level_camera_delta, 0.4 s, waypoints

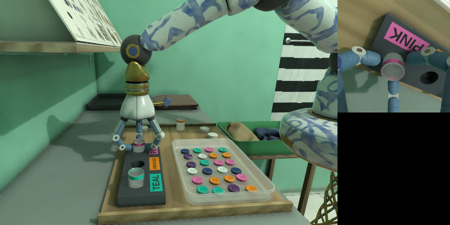R -77 252 514, 0 100 0, 10 0 -100, 43, tips 0 -30 132, 25 15 132, -26 14 132. Base. Camera 1092, 1 28 96, 100 -2 0

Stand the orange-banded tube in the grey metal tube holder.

R510473518500500500501t500500501i500500500m500501501 B500500500
